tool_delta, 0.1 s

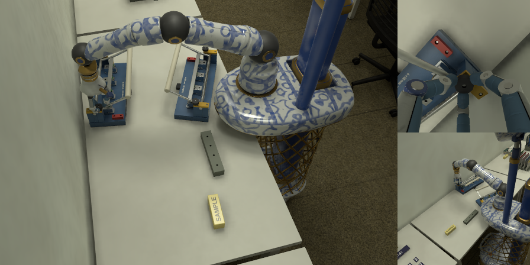R -385 1047 963, -2 100 1, -93 -1 -37, 21, tips 0 -18 146, 18 8 146, -16 8 146. Base. Camera 1158, 0 78 62, 100 0 0

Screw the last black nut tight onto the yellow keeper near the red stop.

R500502500500500557485t500509496i484495493m512494494 B500500500
